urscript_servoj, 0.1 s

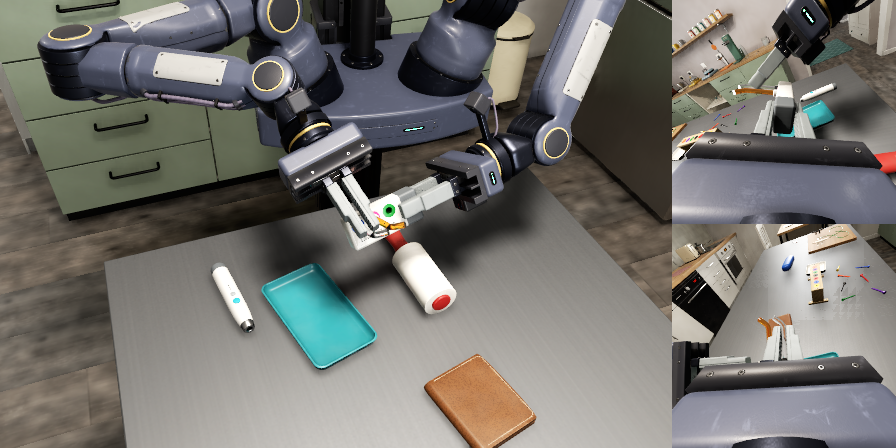R joints 55 70 84 119 40 -45 75, 582 -127 192, 85 37 -37, 31 -93 -22, 7. L joints 1 49 8 103 95 48 -6, 527 -62 163, 30 -94 -17, -85 -19 -49, 26. Torso joints 538. Camera 1110 -258 710, -71 13 -69, 17 99 1
servoj([0.9536, 1.2231, 1.4644, 2.0752, 0.7028, -0.7894, 1.3155]) # right
rq_move(240) # right
servoj([0.0161, 0.8585, 0.1453, 1.8053, 1.6541, 0.8416, -0.0976]) # left
rq_move(196) # left
set_torso([0.538])

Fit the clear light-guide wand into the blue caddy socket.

servoj([0.9462, 1.2049, 1.4576, 2.0818, 0.7260, -0.8042, 1.3129]) # right
rq_move(254) # right
servoj([0.0249, 0.8601, 0.1568, 1.8076, 1.7156, 0.8415, -0.1454]) # left
rq_move(255) # left
